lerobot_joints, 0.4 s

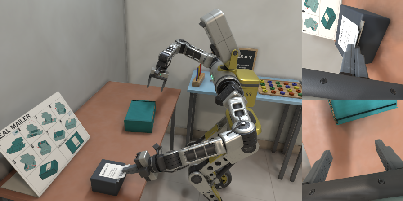R joints 107 35 -95 110 -90 86 -15, 445 -104 914, 26 0 -96, 96 1 26, 80. L joints 124 93 -141 80 149 -22 25, 506 573 851, 88 -12 -45, -45 7 -89, 0. Torso joints 285. Base. Camera 337 1300 1565, 8 -88 -47, -100 -10 0
{"right_j1.pos": 106.9, "right_j2.pos": 34.8, "right_j3.pos": -95.0, "right_j4.pos": 109.8, "right_j5.pos": -90.0, "right_j6.pos": 85.7, "right_j7.pos": -15.4, "right_grip.pos": 73, "left_j1.pos": 124.1, "left_j2.pos": 92.6, "left_j3.pos": -140.6, "left_j4.pos": 79.6, "left_j5.pos": 148.8, "left_j6.pos": -21.7, "left_j7.pos": 24.9, "left_grip.pos": 0, "t1.pos": 285.2, "forward.pos": 0.0, "left.pos": 0.0, "turn_left.pos": 0.0}

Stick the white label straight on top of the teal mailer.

{"right_j1.pos": 107.2, "right_j2.pos": 45.8, "right_j3.pos": -94.5, "right_j4.pos": 112.1, "right_j5.pos": -89.7, "right_j6.pos": 86.9, "right_j7.pos": -24.1, "right_grip.pos": 73, "left_j1.pos": 122.7, "left_j2.pos": 93.1, "left_j3.pos": -137.3, "left_j4.pos": 80.3, "left_j5.pos": 142.1, "left_j6.pos": -23.0, "left_j7.pos": 31.2, "left_grip.pos": 0, "t1.pos": 286.7, "forward.pos": 0.1, "left.pos": -0.1, "turn_left.pos": 0.0}
